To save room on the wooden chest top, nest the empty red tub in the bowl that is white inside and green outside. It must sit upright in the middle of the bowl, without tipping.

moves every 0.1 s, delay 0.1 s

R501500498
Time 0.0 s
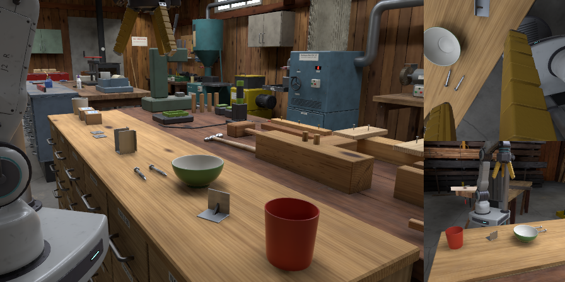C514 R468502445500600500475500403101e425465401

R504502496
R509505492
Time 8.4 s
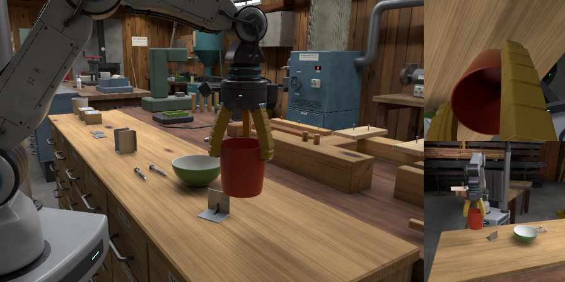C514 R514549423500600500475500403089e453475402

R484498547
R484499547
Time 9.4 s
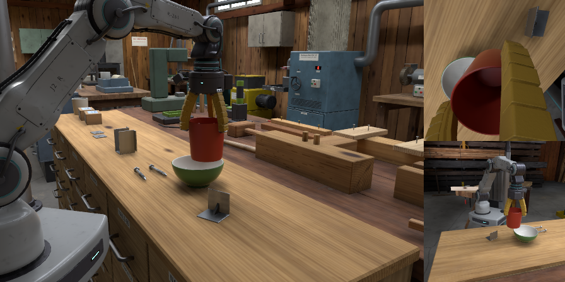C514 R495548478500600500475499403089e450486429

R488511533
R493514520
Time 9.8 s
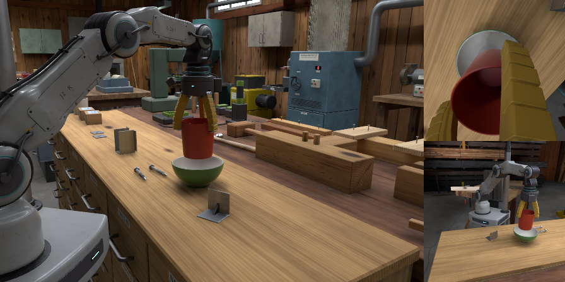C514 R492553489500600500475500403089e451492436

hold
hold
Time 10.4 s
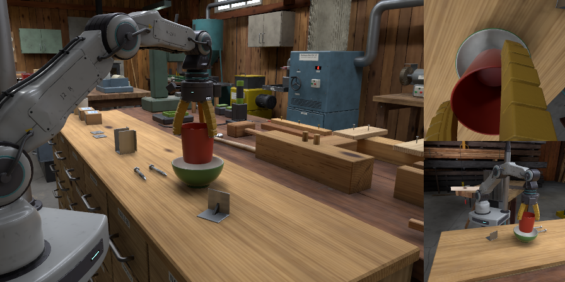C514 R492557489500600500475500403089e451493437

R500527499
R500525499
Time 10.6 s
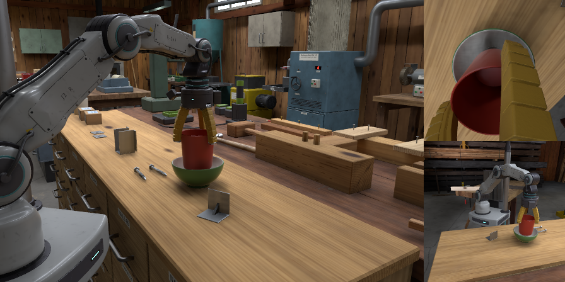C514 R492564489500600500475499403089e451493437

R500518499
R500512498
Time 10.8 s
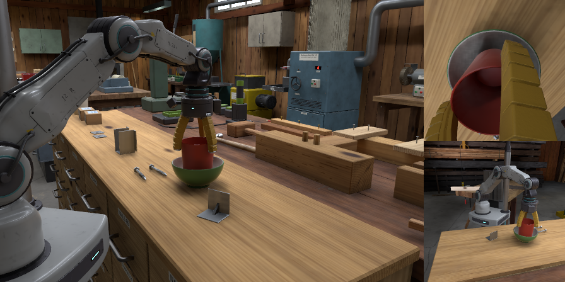C514 R492567489500600500475500403089e451494437

R500509499
R501505499
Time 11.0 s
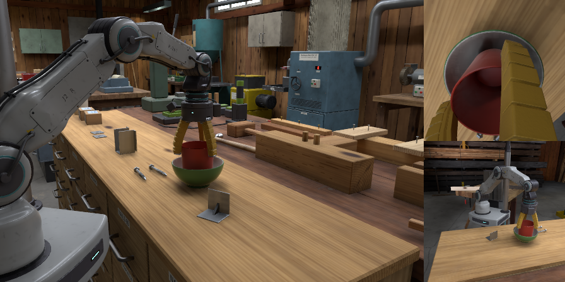C514 R492569489500600500475500403088e451494438

hold
hold
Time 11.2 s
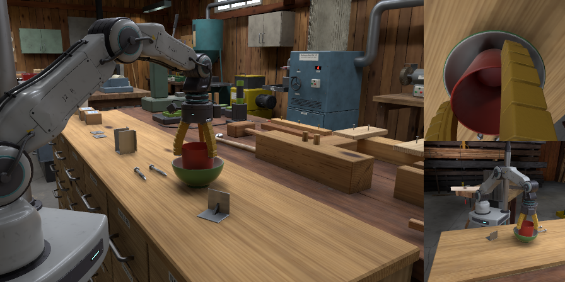C514 R492569489500600500475500403088e452494438

R500501498500500500510
hold
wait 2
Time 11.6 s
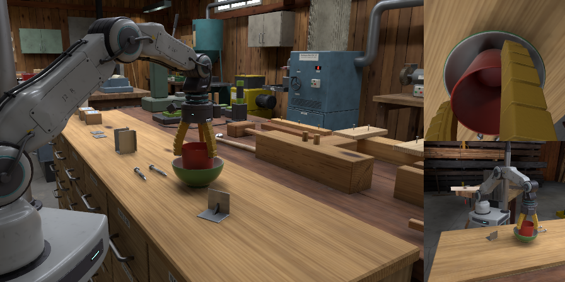C514 R492569489500600500475500403088e451494438

hold
hold
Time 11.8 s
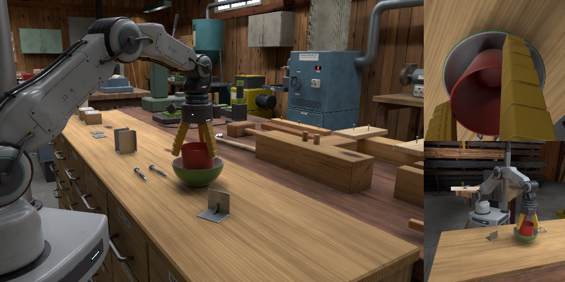C514 R492570489500600500475500403101e451494438

R500496499
R500489499
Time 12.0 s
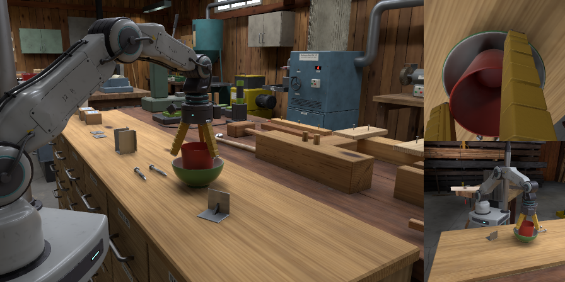C514 R492570489500600500475500403101e451494437

R500478499
R499466498
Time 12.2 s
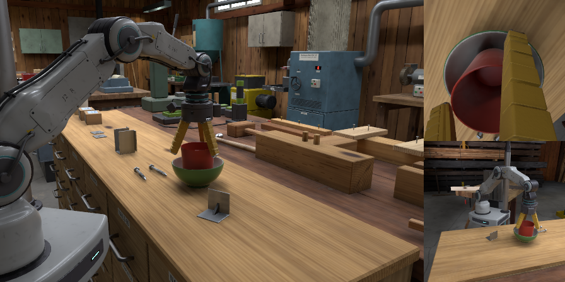C514 R492567489500600500475500403101e451493437

R497460494
R493459489
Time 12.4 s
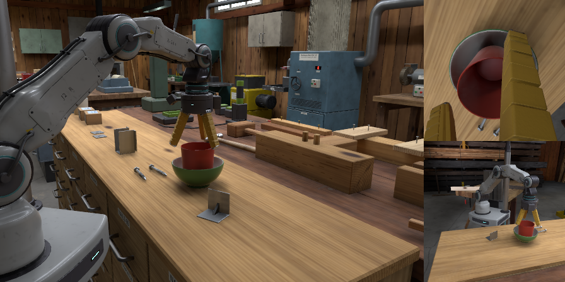C514 R491558489500600500475500403101e450491435

R492466487
R493476489
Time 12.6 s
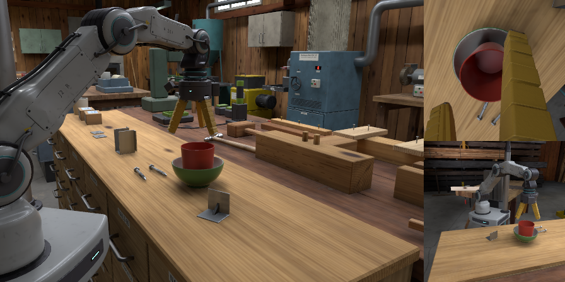C514 R490550486500600500475500403101e448487433

R496487493
R498495497
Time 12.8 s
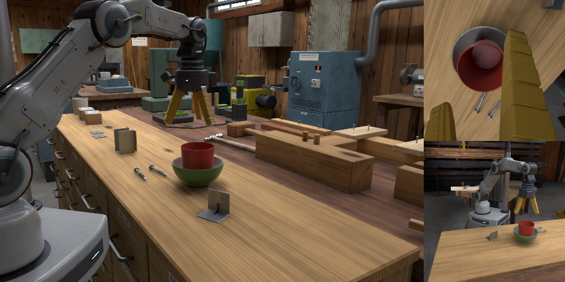C514 R488545484500600500475500403101e447486431

hold
hold
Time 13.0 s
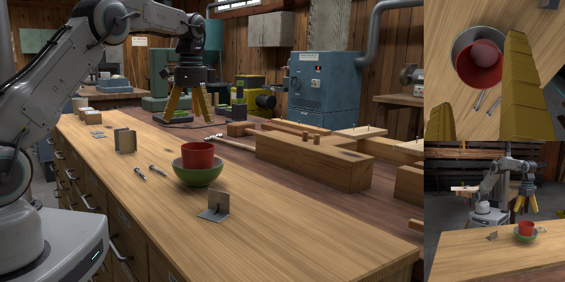C514 R488545484500600500475500403101e447486431

hold
hold
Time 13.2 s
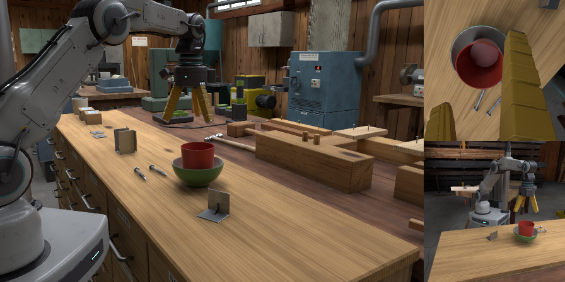C514 R488545484500600500475500403101e447486431

hold
hold
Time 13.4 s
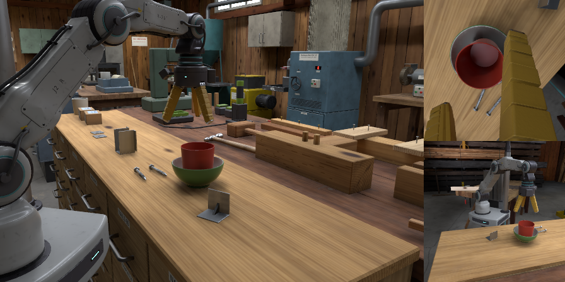C514 R488545484500600500475500403101e447486432

hold
hold
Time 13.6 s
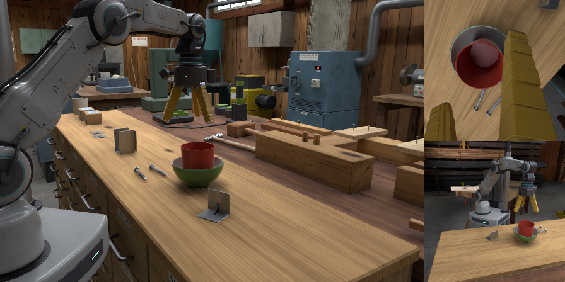C514 R488545484500600500475500403101e447486432

hold
hold
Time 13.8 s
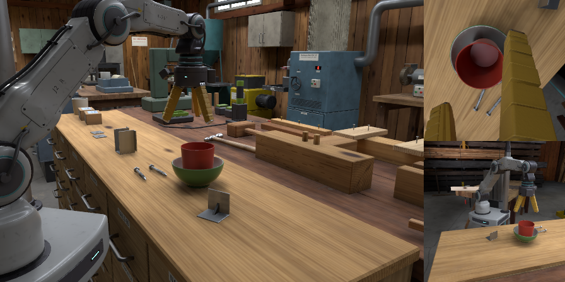C514 R488545484500600500475500403101e447486432

done
